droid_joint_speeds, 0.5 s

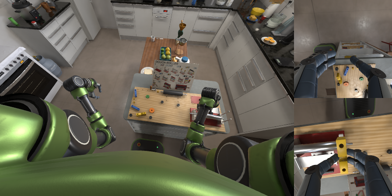R joints 16 2 114 -37 -103 -116, 438 -384 1092, -1 5 -100, 5 100 5, 15, tips 0 -17 145, 12 15 146, -12 15 147. L joints 39 4 123 28 -96 144, 433 439 1162, 0 0 -100, 99 -14 0, 35, tips 0 26 145, 12 -26 146, -12 -26 146. Torso joints 839. Base. Head 8 62. Camera 97 9 1825, 46 6 -88, 13 -99 0

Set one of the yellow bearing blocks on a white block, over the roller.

[0.00, -0.06, -0.18, 0.03, 0.20, 0.15, 1.00, 0.000, 0.000, 0.000, 0.000, 0.000, 0.000, 0.000, 0.000, 0.000, 0.00, 0.00, 0.00, 0.00, 0.00, 0.00, 0.72, 0.000, 0.000, 0.000, 0.000, 0.000, 0.000, 0.000, 0.000, 0.000, 0.000, 0.000, 0.000, 0.000, 0.00, 0.00]
